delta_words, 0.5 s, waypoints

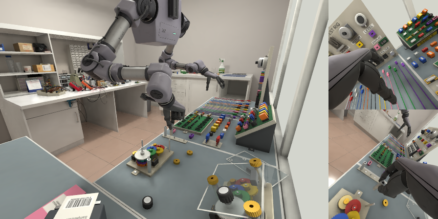R 30 274 600, 3 100 4, 54 -4 84, 1, tips 14 36 124, 21 58 125, 5 45 63, -12 42 56, -28 40 51. L 381 201 1116, 20 97 -13, -81 24 53, 96, tips 15 12 123, 26 -105 124, 5 -106 125, -16 -106 122, -40 -102 103. Base. Camera 391, 0 31 95, 100 1 0

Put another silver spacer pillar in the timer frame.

R left 11 up 13 near 42 tipaway 1 tipright 1 close 1t502509498i499492497m500500501r500501500l500501500 L right 0 tipaway 0 B500500500
